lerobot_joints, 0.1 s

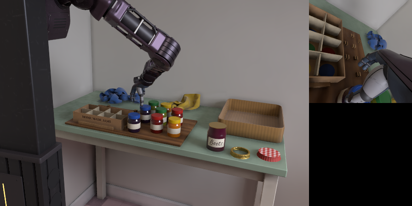R joints 31 49 -58 83 77 -35 -32, 472 -196 910, 0 2 -100, 67 75 2, 64, tips 12 1 105, 20 77 106, 5 78 106, -8 34 55, -18 32 50. Torso joints 862. Base. Camera -751 -594 1315, 92 24 -30, 26 -97 3
{"j1.pos": 30.7, "j2.pos": 48.7, "j3.pos": -57.9, "j4.pos": 83.1, "j5.pos": 76.7, "j6.pos": -35.4, "j7.pos": -31.8, "grip.pos": 79, "thumb_x.pos": 12.1, "thumb_y.pos": 1.1, "thumb_z.pos": 104.8, "index_x.pos": 20.2, "index_y.pos": 77.2, "index_z.pos": 105.6, "middle_x.pos": 5.2, "middle_y.pos": 77.8, "middle_z.pos": 105.7, "ring_x.pos": -7.9, "ring_y.pos": 33.7, "ring_z.pos": 55.1, "little_x.pos": -17.9, "little_y.pos": 32.3, "little_z.pos": 50.1, "t1.pos": 861.8, "forward.pos": 0.0, "left.pos": 0.0, "turn_left.pos": 0.0}

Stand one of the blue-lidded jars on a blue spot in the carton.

{"j1.pos": 30.0, "j2.pos": 50.4, "j3.pos": -56.4, "j4.pos": 82.8, "j5.pos": 70.4, "j6.pos": -33.9, "j7.pos": -21.1, "grip.pos": 79, "thumb_x.pos": 12.2, "thumb_y.pos": 1.5, "thumb_z.pos": 104.6, "index_x.pos": 20.9, "index_y.pos": 76.7, "index_z.pos": 105.8, "middle_x.pos": 5.2, "middle_y.pos": 77.9, "middle_z.pos": 105.7, "ring_x.pos": -8.0, "ring_y.pos": 33.1, "ring_z.pos": 54.2, "little_x.pos": -17.5, "little_y.pos": 32.3, "little_z.pos": 49.8, "t1.pos": 861.8, "forward.pos": -0.2, "left.pos": -0.1, "turn_left.pos": 0.0}
